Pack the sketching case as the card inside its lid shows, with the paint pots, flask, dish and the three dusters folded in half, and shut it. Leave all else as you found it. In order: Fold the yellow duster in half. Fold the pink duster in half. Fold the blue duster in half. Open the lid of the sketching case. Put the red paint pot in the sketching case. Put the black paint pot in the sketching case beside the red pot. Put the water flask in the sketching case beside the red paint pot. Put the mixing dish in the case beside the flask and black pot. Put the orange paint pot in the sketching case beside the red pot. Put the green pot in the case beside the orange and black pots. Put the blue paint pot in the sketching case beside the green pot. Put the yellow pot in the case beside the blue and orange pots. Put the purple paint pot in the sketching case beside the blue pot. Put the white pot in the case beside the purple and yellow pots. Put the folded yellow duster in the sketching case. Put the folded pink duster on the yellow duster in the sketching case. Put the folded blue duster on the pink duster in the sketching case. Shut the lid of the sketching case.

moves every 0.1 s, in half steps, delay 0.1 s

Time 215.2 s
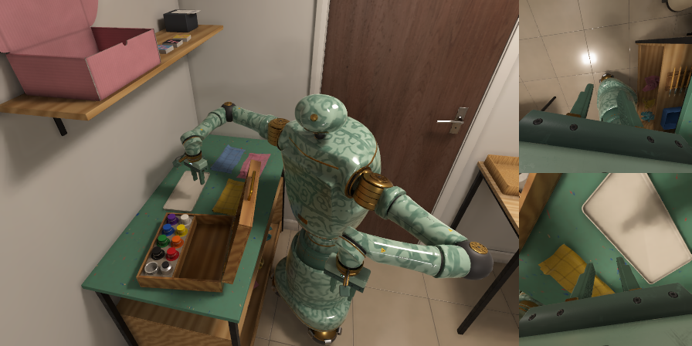C537 R427720517500600500425500566038e461663582 L557708369500600500417500556041e629662364

R535510480500536500500
R535510480500536500500
R533510480500536500500
R533510480500536500500
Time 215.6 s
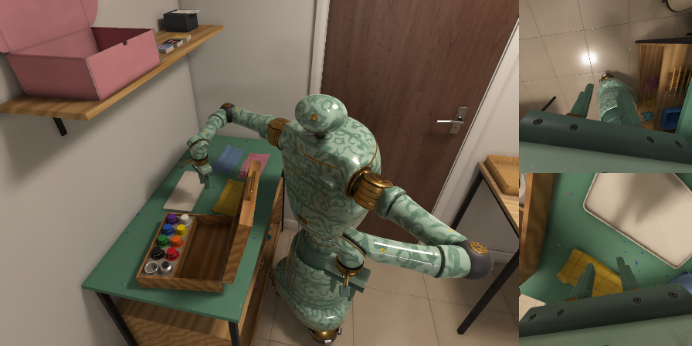C537 R435722513500600500446500584038e460664581 L557708369500600500417500556041e629662364

R533508480500536502500
R533508482500536500500
R533510480498536500497
R533510480500536500500
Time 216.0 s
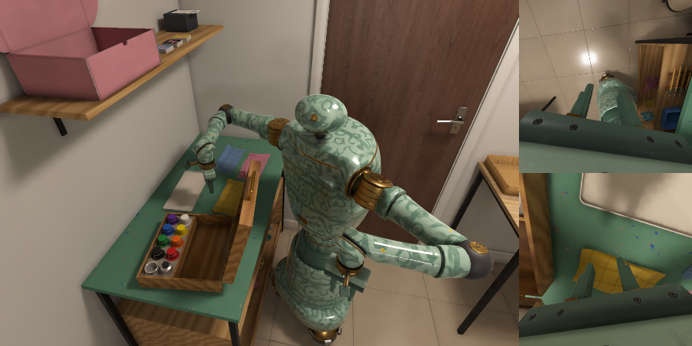C537 R442724509500600500471500596037e459665579 L557708369500600500417500556041e629662363

R533508480500536500500
R533508480500534500500
R533510480500534500500
R533510480500536500500e489504487
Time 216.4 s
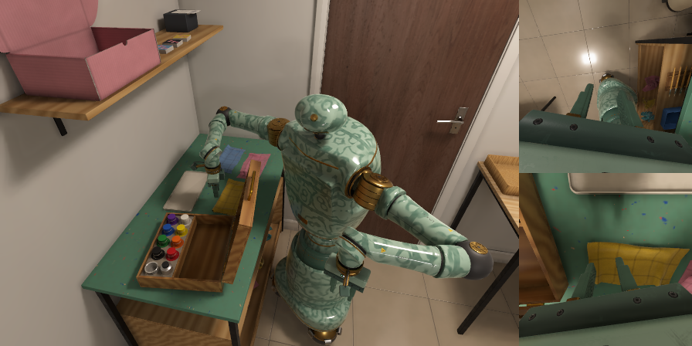C537 R449726504500600500497500600035e457666576 L557708369500600500417500556041e629662364

R533510482500534500500e489502487
R527506486500528500500e491504489
R517504489500520500500e493506492
Re496500494
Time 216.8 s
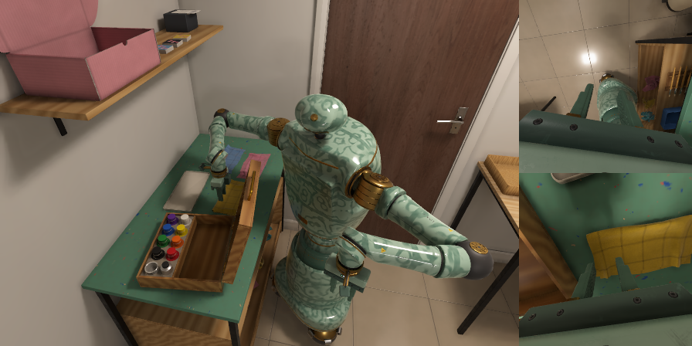C537 R455728500500600500520500598035e454667573 L557708369500600500417500556041e629662364

hold
hold
hold
hold
R502508500500502500500
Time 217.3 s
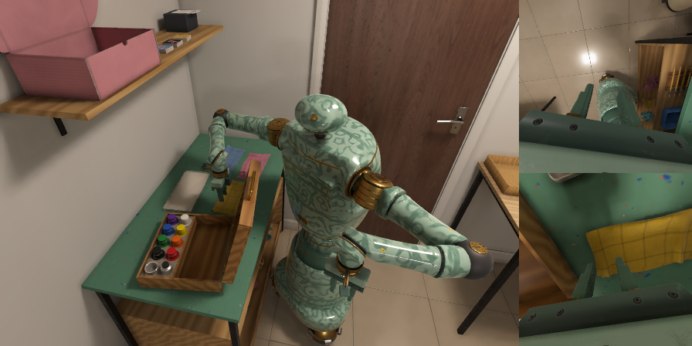C537 R456728500500600500522500597035e454667572 L557708369500600500417500556041e629662364

R502518500
R502528500
R502534500
R502536500
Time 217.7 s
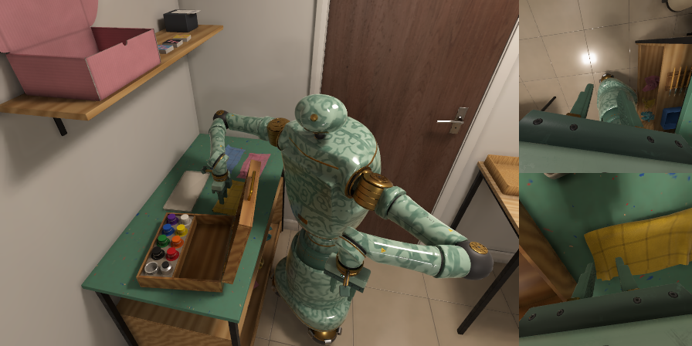C537 R456733500500600500523500597035e454668572 L557708369500600500417500556041e629662364

R502536500500502500500
R502536500
R502536500
R502528500498502502500
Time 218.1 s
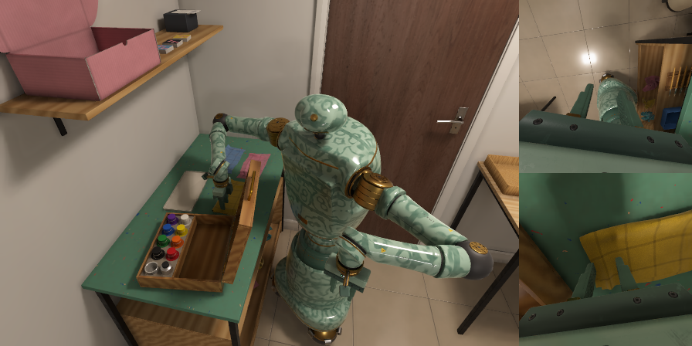C537 R456741500501600500524499597035e453672571 L557708369500600500417500556041e629662364

R502518500
R502508500
R500502500
hold
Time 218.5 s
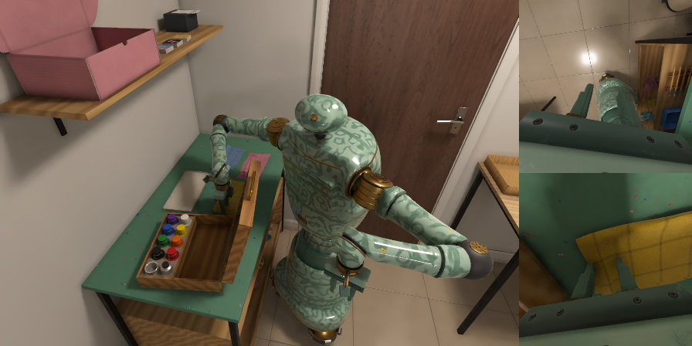C537 R456745499500600500525500597035e453673570 L557708369500600500417500556041e629662364

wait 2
R500502500
R500506500
R502508500
R502508500
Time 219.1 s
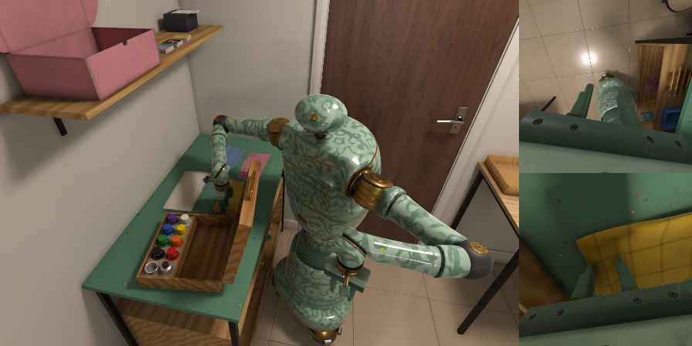C537 R456746499500600500525501597035e453674570 L557708369500600500417500556041e629662364

R502510502
hold
R502508502
hold
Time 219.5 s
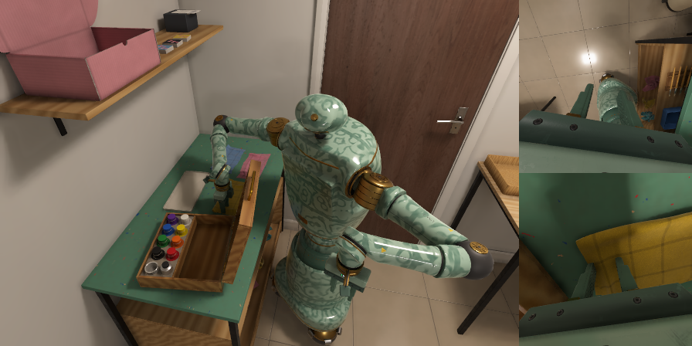C537 R456746499499600499525501597035e453674570 L557708369500600500417500556041e629662364

hold
R502508502502500498494
R502508506
R503508510502500498491
R505508512
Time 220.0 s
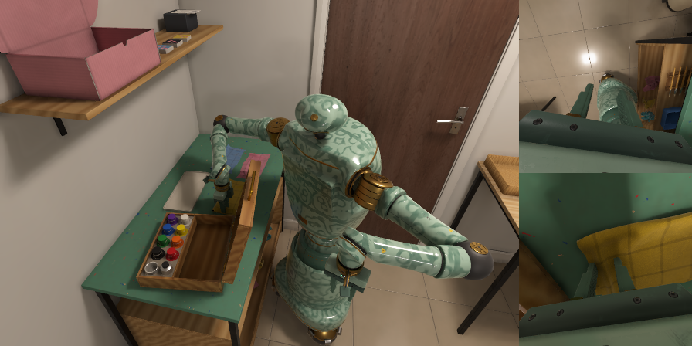C537 R456746499499600499525501597022e453674570 L557709369500600500417500556041e629662364

R505508514502500500492
R505508514
R505508514504500498494
R505510514
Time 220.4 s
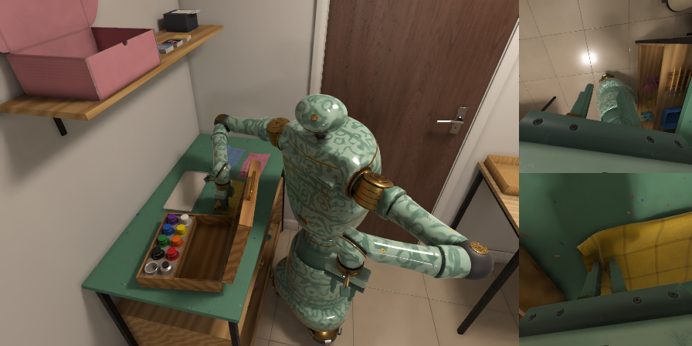C537 R457746501499600499525502597009e454673572 L557708369500600500417500556041e629662364

R503508514502500500495
R503508516502500500495
R503510512
hold
